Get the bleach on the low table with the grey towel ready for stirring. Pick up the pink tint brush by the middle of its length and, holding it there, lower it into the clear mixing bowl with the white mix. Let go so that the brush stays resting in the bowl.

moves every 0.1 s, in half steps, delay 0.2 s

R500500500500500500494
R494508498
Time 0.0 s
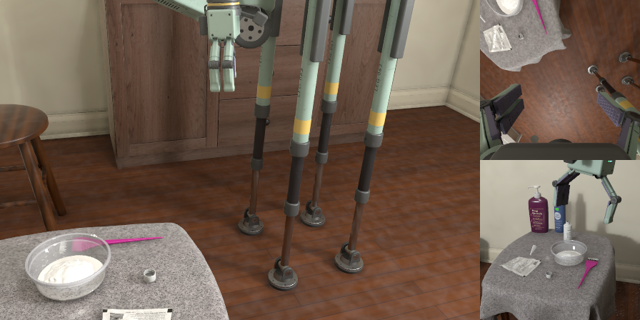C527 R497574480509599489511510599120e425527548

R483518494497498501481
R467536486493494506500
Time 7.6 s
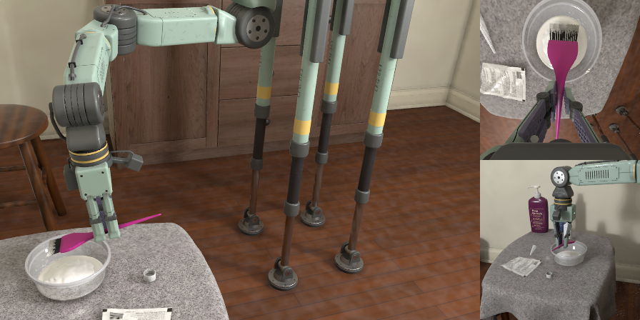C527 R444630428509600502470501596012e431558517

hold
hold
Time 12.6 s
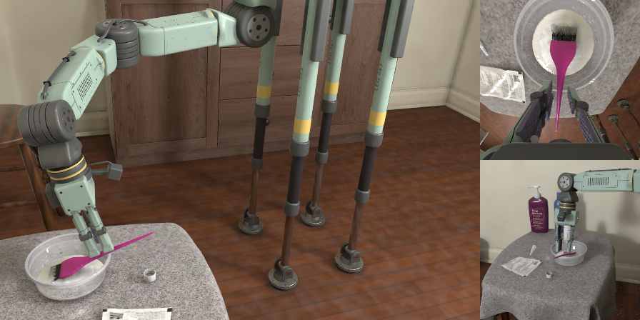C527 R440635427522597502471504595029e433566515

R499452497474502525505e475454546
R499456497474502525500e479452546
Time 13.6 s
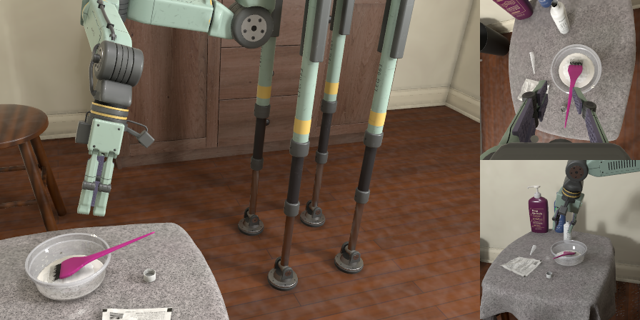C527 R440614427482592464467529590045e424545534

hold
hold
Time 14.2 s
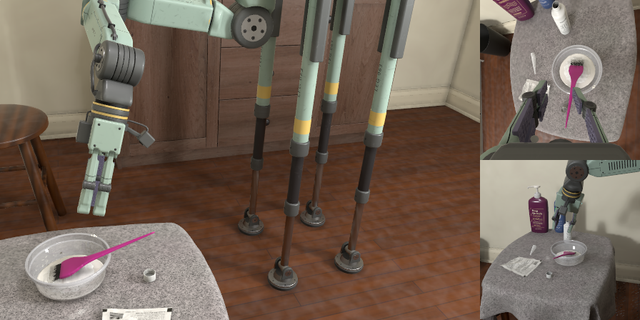C527 R440614426482591463467530590045e424545534

hold
hold
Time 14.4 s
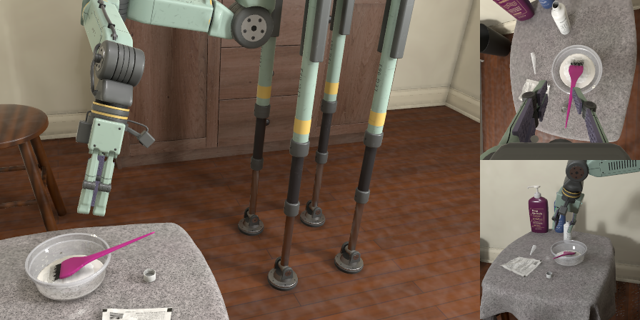C527 R440614426482591463467530590045e424545534

hold
hold
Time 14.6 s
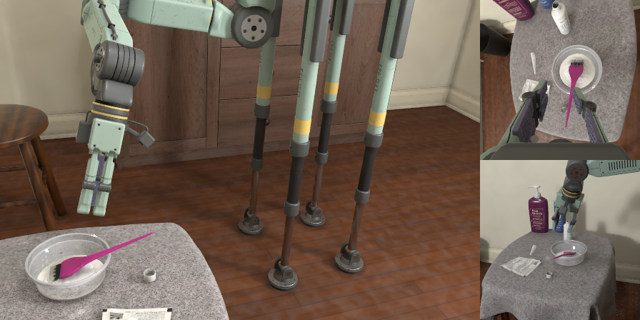C527 R440614426482591463467530590045e424545534

hold
hold
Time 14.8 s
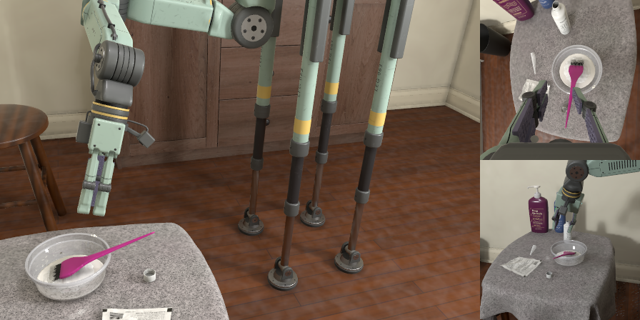C527 R440614426482591463467530590045e424545534

hold
hold
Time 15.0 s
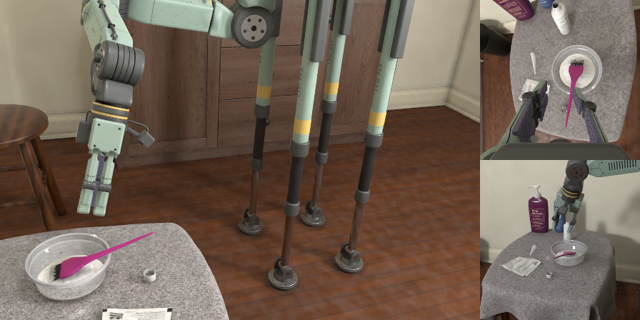C527 R440614426482591463467530590045e424545534

hold
hold
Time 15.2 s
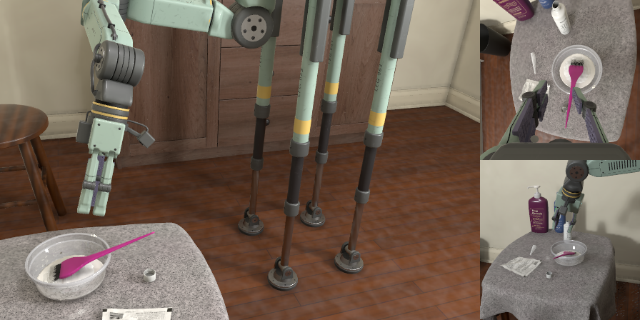C527 R440614426482591463467530590045e424545534

hold
hold
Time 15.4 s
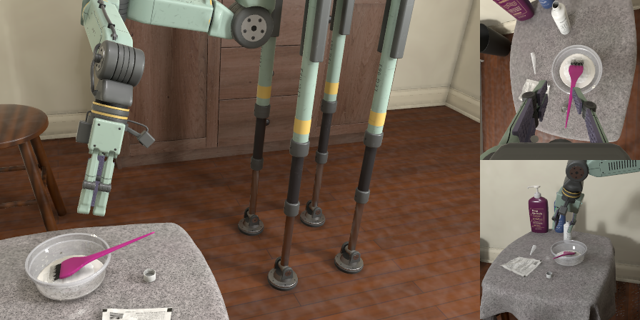C527 R440614426482591463467530590045e424545534

hold
hold
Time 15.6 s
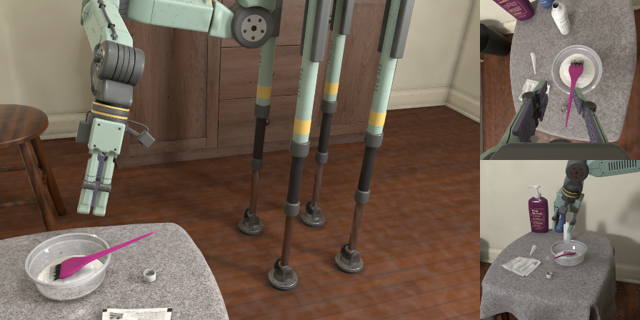C527 R440614426482591463467530590045e424545534

done
